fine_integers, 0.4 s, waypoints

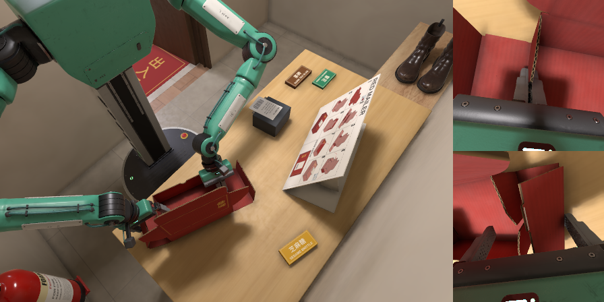R 489 -252 64, 9 27 -96, -32 -91 -28, 110. L 585 -10 26, 54 -18 -82, -32 -95 0, 3. Base. Camera 918 -222 994, -41 30 -86, 69 72 -8
48886,-25217,6383,-28205,4775,-624,11000,58477,-998,2560,28704,-4734,8904,274,0,0,0

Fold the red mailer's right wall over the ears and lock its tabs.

49673,-22884,9568,-25404,4288,-1135,11000,58364,-1231,2082,28707,-4690,8971,0,1,5,3
